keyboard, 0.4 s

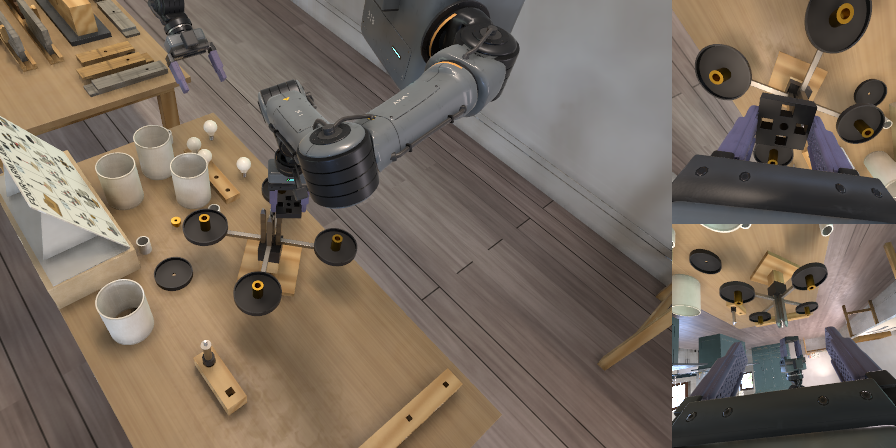R -246 755 1045, 49 62 -61, 79 0 62, 94. L -6 833 722, 1 100 0, -100 0 -9, 58. Base. Camera 1145, 10 77 63, 99 -12 0

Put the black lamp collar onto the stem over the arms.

L> a35 f15 w21 e9 x10
